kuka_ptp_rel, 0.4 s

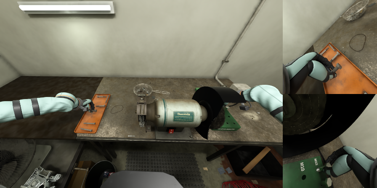R joints 25 73 -17 84 109 -69 -10, 501 -457 98, 3 -3 -100, 86 52 1, 12, tips 13 28 104, 18 51 105, 4 53 105. L joints 61 85 -80 113 64 -47 77, 470 338 55, -3 -6 -100, -100 0 3, 5, tips 12 -30 104, 18 -47 105, 4 -49 104. Torso joints 325. Base. Head 2 40. Camera 102 3 552, 73 2 -68, 3 -100 0

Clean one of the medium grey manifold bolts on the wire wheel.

R: PTP_REL {A1 -1.42, A2 -0.62, A3 0.43, A4 0.71, A5 -1.95, A6 2.20, A7 -0.95}
R: GRIP(0.5)
L: PTP_REL {A1 -0.08, A2 0.59, A3 -0.20, A4 0.81, A5 0.57, A6 3.06, A7 -5.69}
L: GRIP(0.0)
